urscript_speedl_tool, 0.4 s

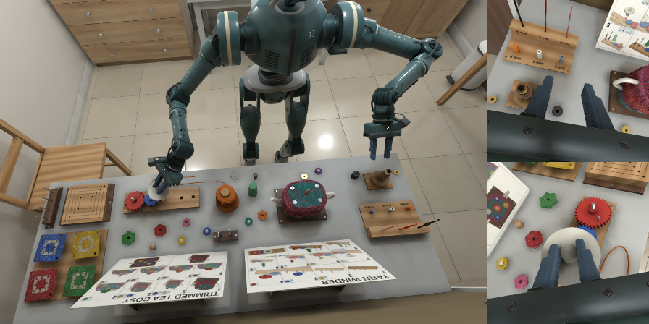R -351 915 341, -58 68 -44, -60 0 80, 23. L 477 822 424, 7 71 -70, -100 1 -10, 40. Base. Camera 1052, -2 90 44, 100 2 0

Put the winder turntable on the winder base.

speedl(in_tool([0.006, -0.001, 0.029, 0.00, 0.00, 0.00]), a=5) # right
rq_move(255) # right
speedl(in_tool([0.000, 0.000, 0.000, 0.00, 0.00, 0.00]), a=5) # left
rq_move(163) # left
set_base([0.000, 0.000, 0.000])
